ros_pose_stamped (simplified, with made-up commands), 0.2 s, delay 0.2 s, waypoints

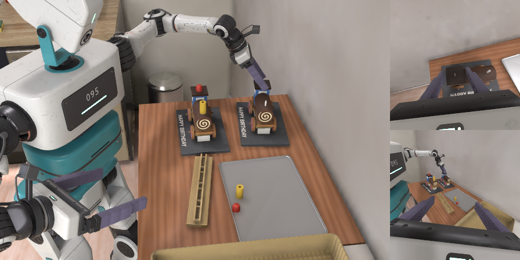R 400 -222 319, 21 91 -35, 98 -21 4, 128. L 408 593 154, 49 27 -83, 48 -88 0, 68. Base. Camera 846 -671 929, -40 69 -60, 87 49 -2
right_pose: {position: {x: 0.4002, y: -0.2217, z: 0.3192}, orientation: {x: -0.631, y: -0.524, z: -0.455, w: 0.346}}
right_gripper: {position: 0.1280}
left_pose: {position: {x: 0.4079, y: 0.5927, z: 0.1543}, orientation: {x: -0.927, y: -0.236, z: -0.283, w: 0.073}}
left_gripper: {position: 0.0681}
base: {forward: 0.0000, left: 0.0000, turn_left: 0.000}

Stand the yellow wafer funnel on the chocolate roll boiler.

right_pose: {position: {x: 0.3997, y: -0.2227, z: 0.3193}, orientation: {x: -0.631, y: -0.524, z: -0.455, w: 0.346}}
left_pose: {position: {x: 0.4128, y: 0.5726, z: 0.1814}, orientation: {x: -0.926, y: -0.236, z: -0.284, w: 0.073}}
